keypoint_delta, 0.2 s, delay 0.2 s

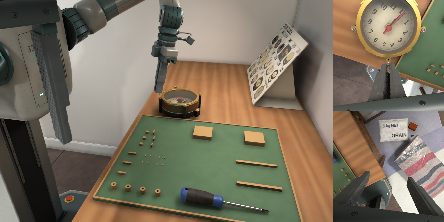R -156 161 216, 0 100 0, -74 0 -67, 92. L -33 405 915, -18 98 -7, 34 0 -94, 8. Base. Camera 508, 0 48 88, 100 0 0

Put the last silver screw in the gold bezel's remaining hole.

R500500500 L503508499497501506502501492 B500500500
